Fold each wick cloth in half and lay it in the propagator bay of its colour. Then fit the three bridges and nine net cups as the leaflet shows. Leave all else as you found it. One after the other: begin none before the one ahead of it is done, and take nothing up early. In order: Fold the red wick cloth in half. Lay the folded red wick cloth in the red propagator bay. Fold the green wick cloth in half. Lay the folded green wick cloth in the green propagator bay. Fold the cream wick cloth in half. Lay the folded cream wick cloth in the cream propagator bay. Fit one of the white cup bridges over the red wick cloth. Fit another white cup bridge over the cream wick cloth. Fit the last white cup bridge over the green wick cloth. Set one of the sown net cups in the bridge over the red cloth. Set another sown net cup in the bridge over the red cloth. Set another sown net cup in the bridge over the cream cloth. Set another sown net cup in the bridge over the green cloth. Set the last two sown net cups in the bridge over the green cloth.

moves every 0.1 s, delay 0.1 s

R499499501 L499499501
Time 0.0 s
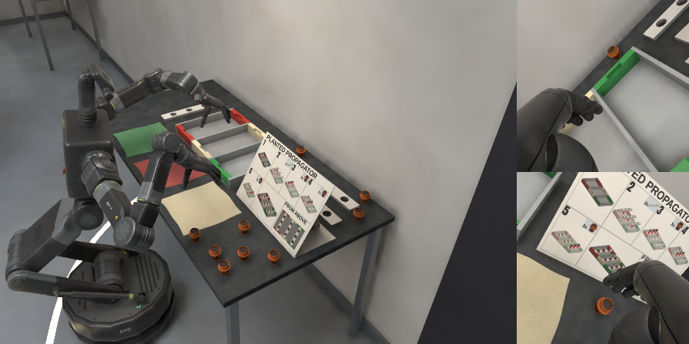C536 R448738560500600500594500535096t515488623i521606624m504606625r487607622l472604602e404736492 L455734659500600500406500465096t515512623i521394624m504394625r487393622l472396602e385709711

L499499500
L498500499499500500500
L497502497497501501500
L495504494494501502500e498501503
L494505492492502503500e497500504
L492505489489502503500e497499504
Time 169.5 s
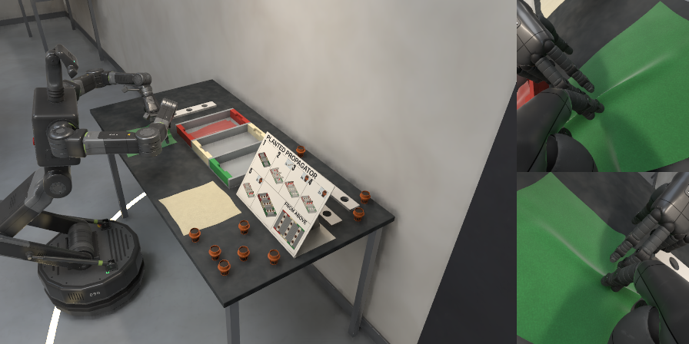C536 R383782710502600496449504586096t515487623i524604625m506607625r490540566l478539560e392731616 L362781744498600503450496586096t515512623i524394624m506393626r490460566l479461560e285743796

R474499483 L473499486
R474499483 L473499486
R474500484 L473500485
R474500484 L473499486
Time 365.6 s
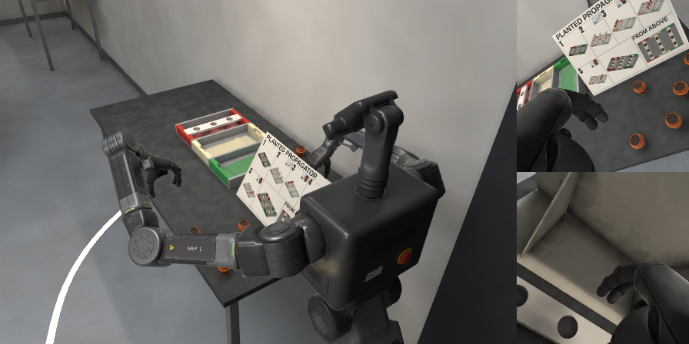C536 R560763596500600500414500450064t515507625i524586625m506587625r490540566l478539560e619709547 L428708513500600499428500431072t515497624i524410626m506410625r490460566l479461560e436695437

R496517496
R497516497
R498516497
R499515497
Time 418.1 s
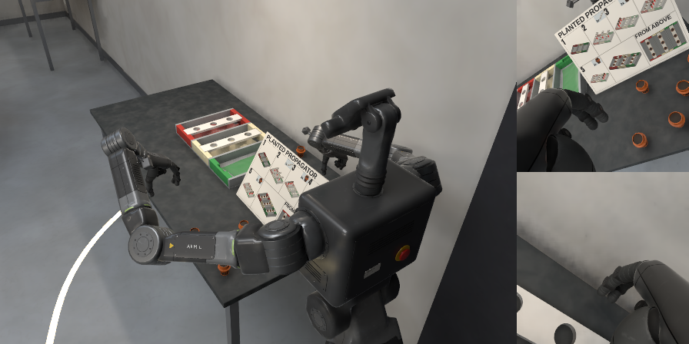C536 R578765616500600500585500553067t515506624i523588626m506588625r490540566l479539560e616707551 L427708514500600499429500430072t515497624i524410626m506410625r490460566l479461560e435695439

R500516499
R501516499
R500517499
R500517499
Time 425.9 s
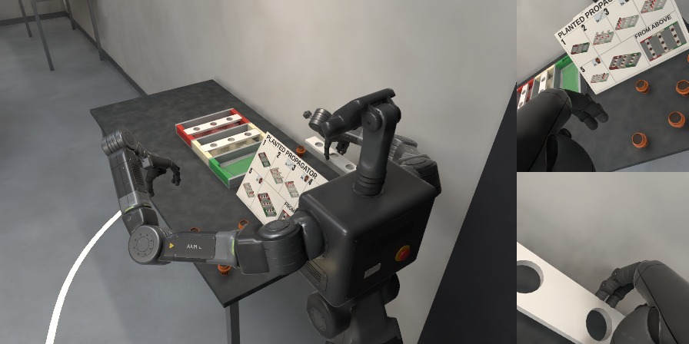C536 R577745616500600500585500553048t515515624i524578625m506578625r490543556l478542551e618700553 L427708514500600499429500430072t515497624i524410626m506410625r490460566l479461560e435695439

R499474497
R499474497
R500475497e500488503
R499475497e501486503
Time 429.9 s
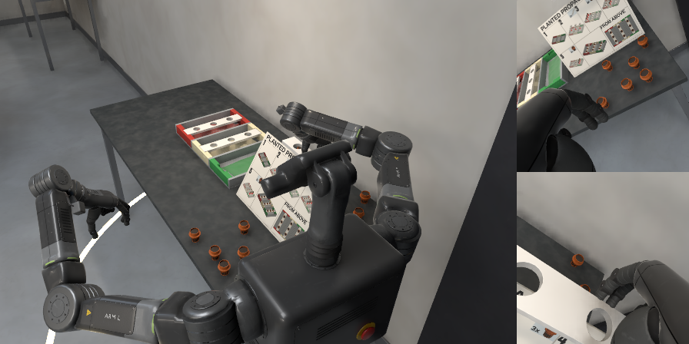C536 R548710554500600500588500548048t514515624i525578626m506579625r490543556l478542551e591668501 L397708469500600499424500435072t515497624i524410626m506410625r490460566l479461560e402694392

B501533458
B502537452
B503540447
B504545441
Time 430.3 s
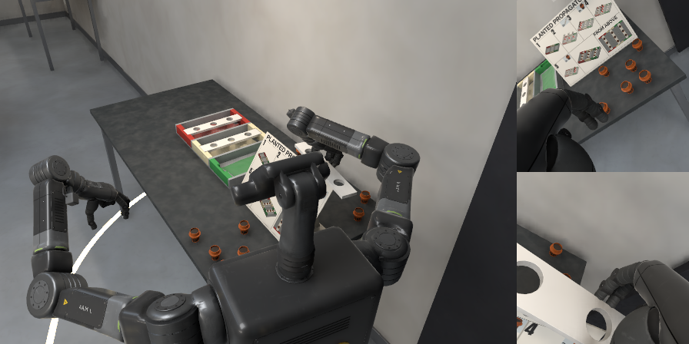C536 R556709543500600500593500536048t515515624i525578626m506578625r490543556l478542551e592668486 L395708479500600499416500445072t515497624i524410626m506410625r490460566l479461560e390694401

B504549437
B505553431
B505555428
B505558424
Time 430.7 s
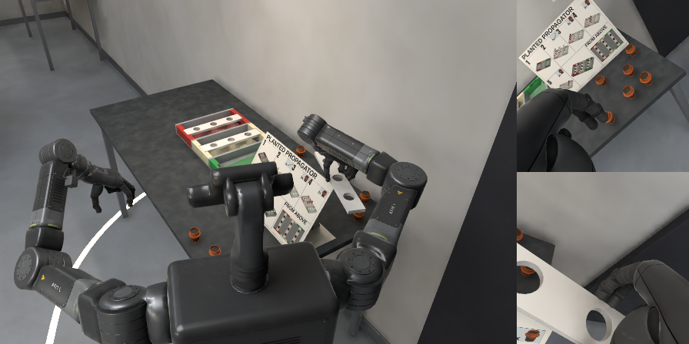C536 R565709526500600500599500517048t515515624i525578626m506578625r490543556l478542551e590668464 L395708495500600499407500463072t515497624i524410626m506410625r490460566l479461560e375694419

B505559422
B506561420
B506563419
B506564417
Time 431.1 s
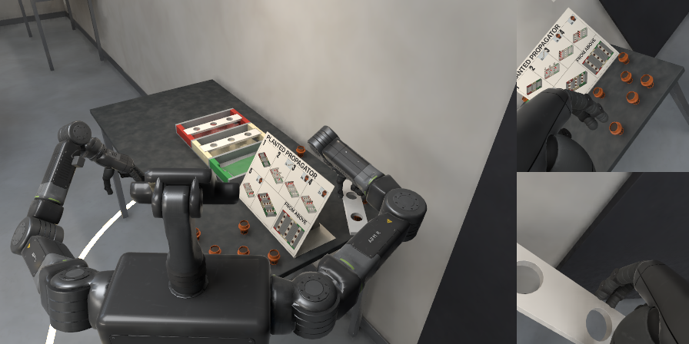C536 R571709503500600500600500493048t515515624i525578626m506578625r490543556l478542551e581668437 L399708513500600499401500486072t515497624i524410626m506410625r490460566l479461560e362694444

B507564416
B507565415
B506564417
B506563417
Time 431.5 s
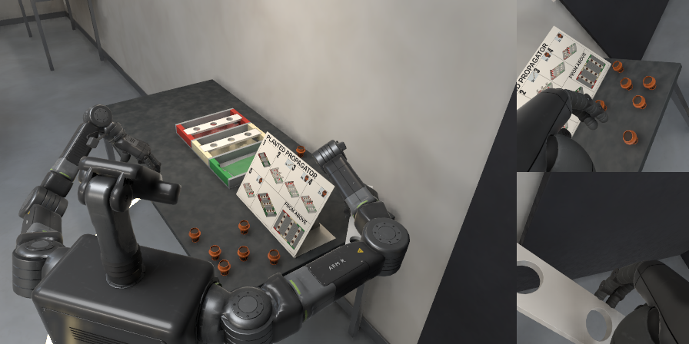C536 R571709478500600500595500468048t515515624i525578626m506578625r490543556l478542551e564668412 L407708531500600499401500512072t515497624i524410626m506410625r490460566l479461560e354694474

B506562418
B506561421
B506560422
B505556427
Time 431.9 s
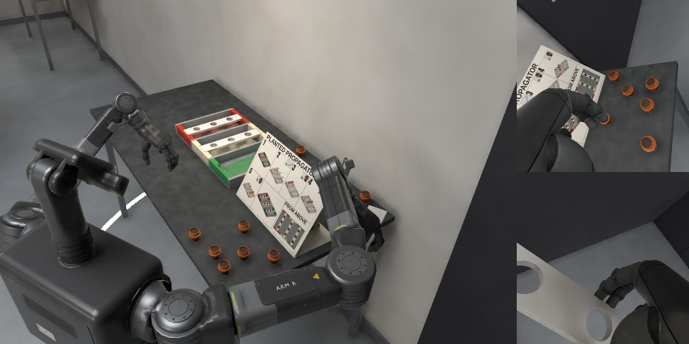C536 R566709454500600500584500446048t515515624i525578626m506578625r490543556l478542551e542668391 L420708546500600499407500536072t515497624i524410626m506410625r490460566l479461560e355694503

B505554429
B505551433
B504547439
B503544443
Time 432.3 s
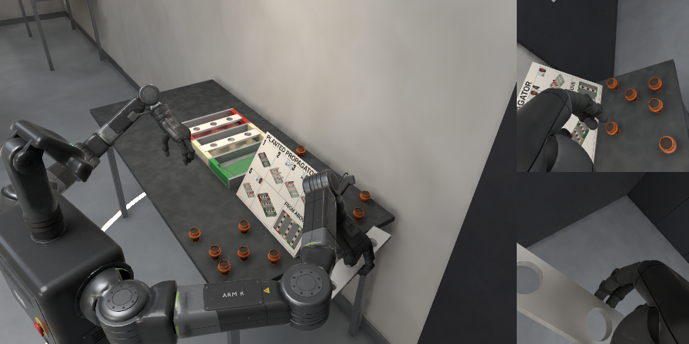C536 R557709436500600500571500429048t515515624i525578626m506578625r490543556l478542551e520668379 L433708556500600499416500554072t515497624i524410626m506410625r490460566l479461560e361694528

B502540448
B502536453
B502530460
B502526467
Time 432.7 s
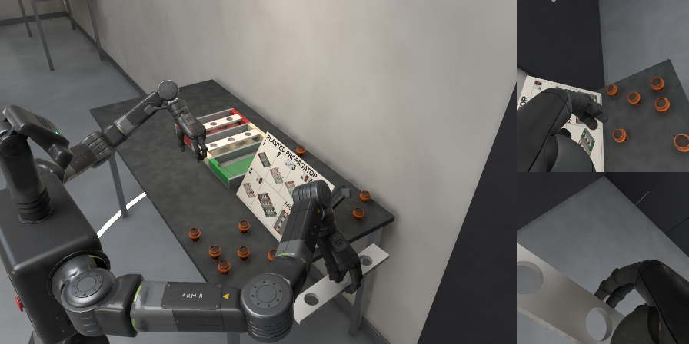C536 R548709424500600500559500419048t515515624i525578626m506578625r490543556l478542551e502668373 L444708562500600499425500566072t515497624i524410626m506410625r490460566l479461560e368694546

B501521474
B501516479
B500510486
B500505493
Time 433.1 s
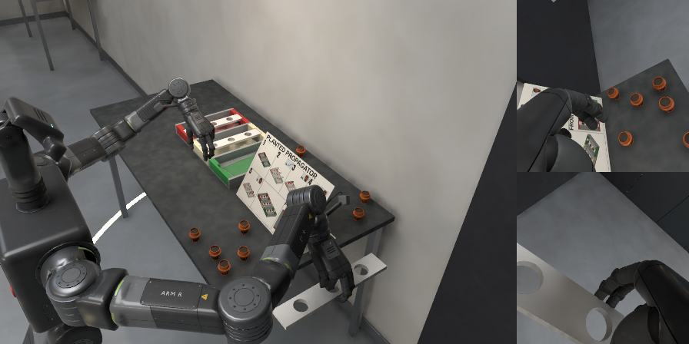C536 R543709419500600500553500415048t515515624i525578626m506578625r490543556l478542551e492668371 L450708564499600499430500572072t515497624i524410626m506410625r490460566l479461560e374694555

B500503498
Rt503522496i498489498m500488497 B502504500
B503508501
B505514500
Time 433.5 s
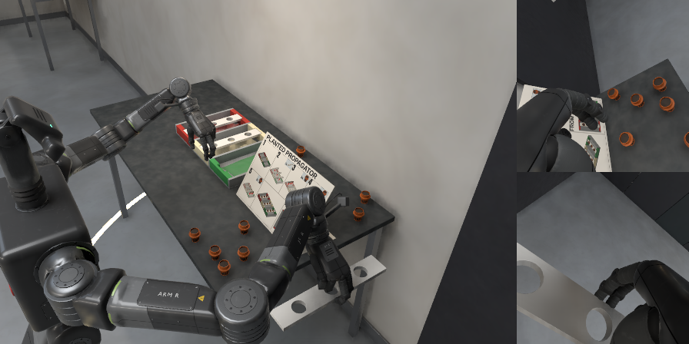C536 R542709418500600500552500415048t515514624i524578626m506578625r490543556l478542551e491668371 L450707564499600500431500572072t515497624i524410626m506410625r490460566l479461560e374694557

B507519500
B509523500
B510527501
B512531500
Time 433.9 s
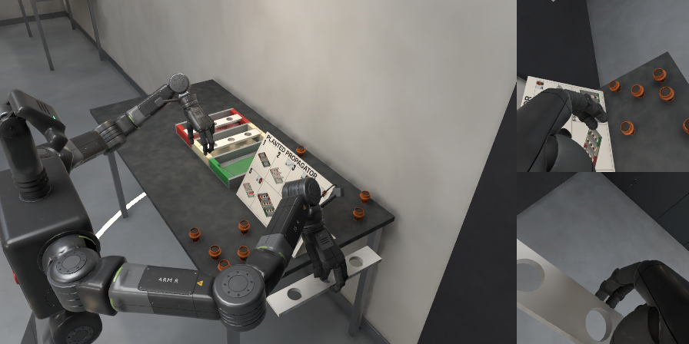C536 R540709428500600500553500415048t516514624i524578625m506578625r490543556l478542551e489668380 L448708574499600500431500572072t515497624i524410626m506410625r490460566l479461560e373694565

B513535500
B514538500
B516543501
B518546501
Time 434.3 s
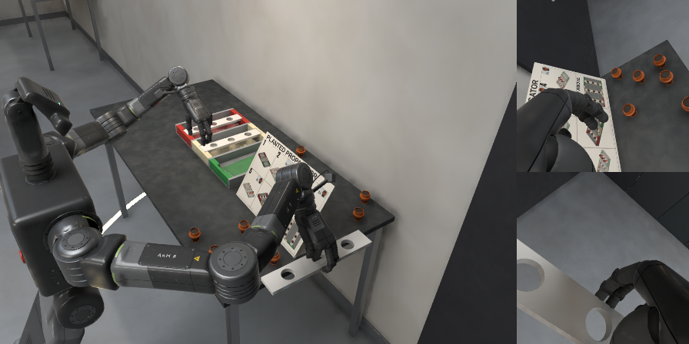C536 R537709444500600500552500415048t516514624i524578625m506578625r490543556l478542551e486668395 L445708590499600500431500572072t515497624i524410626m506410625r490460566l479461560e369694580

Rt500522496 B519549501
B520553500
B521555500
B521557501
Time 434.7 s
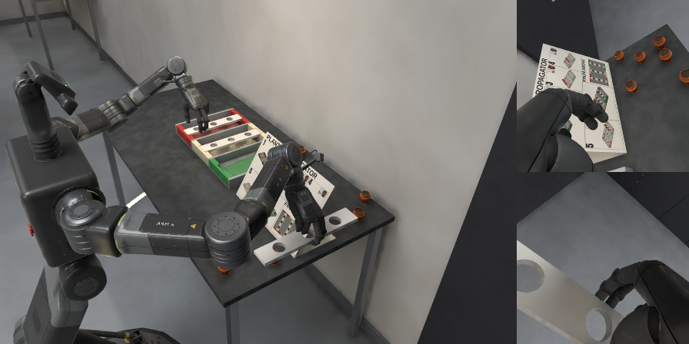C536 R533709468500600500553500415048t515514624i524578625m506578625r490543556l478542551e482668418 L440708614499600500431500572072t515497624i524410626m506410625r490460566l479461560e365694603

B522560501
B524563500
B525565500
B524565501
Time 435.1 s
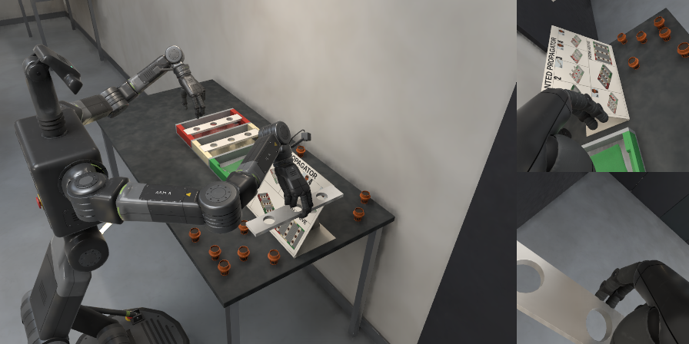C536 R527709495500600500553500415048t515514624i524578625m506578625r490543556l478542551e476668445 L434708641499600500431500572072t515497624i524410626m506410625r490460566l479461560e359694630

B525567501
B525568501
B526569501
B526569501
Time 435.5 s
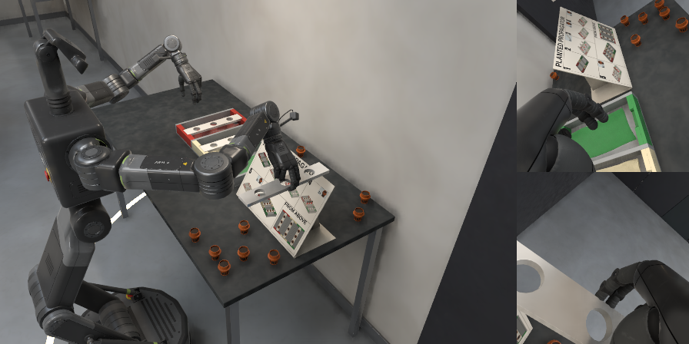C536 R521709527500600500553500415048t515514624i524578625m506578625r490543556l478542551e470668475 L427708672499600500430500572072t515497624i524410626m506410625r490460566l479461560e352694660

B526568500
B526568500
B525568501
B525567501
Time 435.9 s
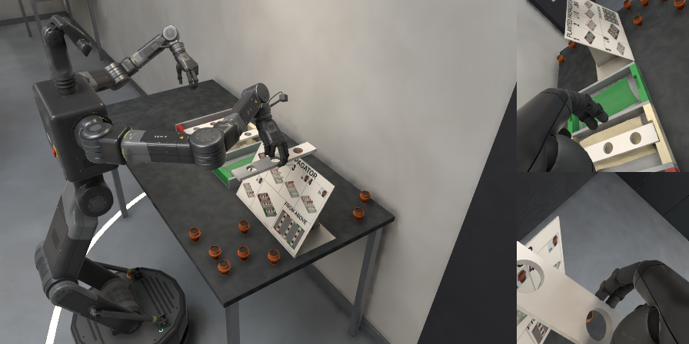C536 R514709559500600500553500415048t515514624i524578625m506578625r490543556l478542551e463668507 L420708704499600500430500572072t515497624i524410626m506410625r490460566l479461560e346694691

B525566501
B524564500
B523563500
B522560500
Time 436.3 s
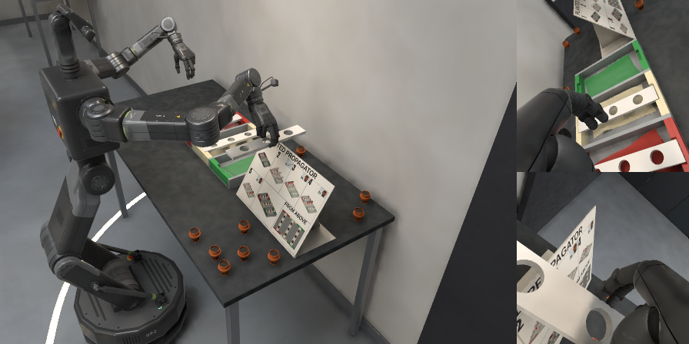C536 R508709589500600500553500415048t515514624i524578625m506578625r490543556l478542551e457668537 L414708734499600500430500572072t515497624i524410626m506410625r490460566l479461560e339694722

B522557501
B521554501
B520553501
B518550500
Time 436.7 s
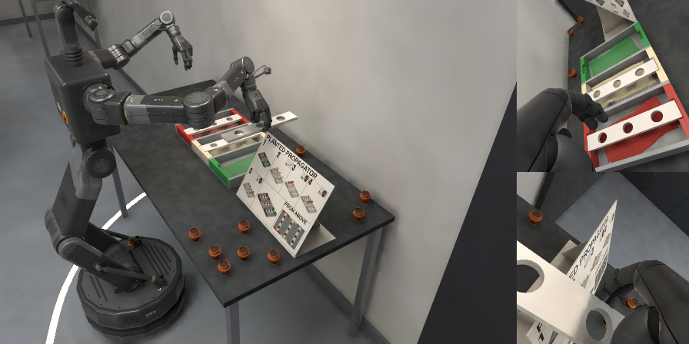C536 R502709615500600500553500416048t515514624i524578625m506578625r490543556l478542551e452668564 L408708760499600499430500571072t515497624i524410626m506410625r490460566l479461560e333694748

B517546500
B516543501
B515540501
B514535500
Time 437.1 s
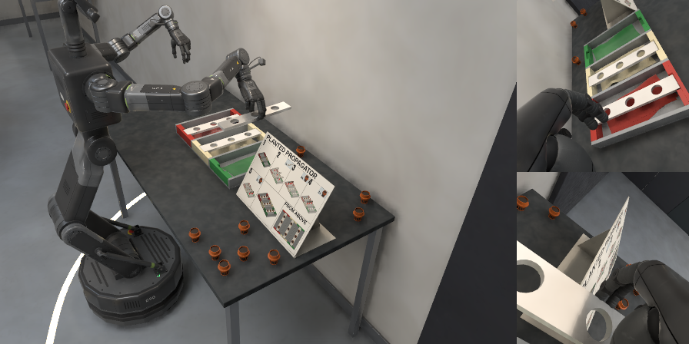C536 R497709636500600500554500416048t515514624i524578625m506578625r490543556l478542551e447668585 L403708780500600499430500571072t515497624i524410626m506410625r490460566l479461560e328694769

B512531500
B510527500
B508522500
Rt500522496i500489499 B507518500
